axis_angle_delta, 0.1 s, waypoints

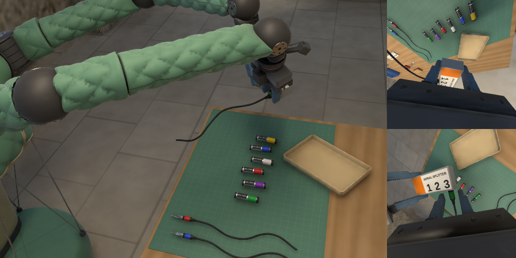R 1024 -13 297, 4 34 -94, 64 -73 -24, 32. L 998 79 284, 31 -36 -88, 77 64 1, 47. Camera 1029 -952 920, -18 76 -62, 98 18 -6

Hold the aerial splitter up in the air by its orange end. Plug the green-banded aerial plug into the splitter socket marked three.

right position: 0.0 0.0 0.0; rotation: 0.10 0.36 0.93 0.5; gripper: 3.0
left position: 0.0 0.0 0.1; rotation: -0.20 0.78 -0.59 0.4; gripper: 3.7
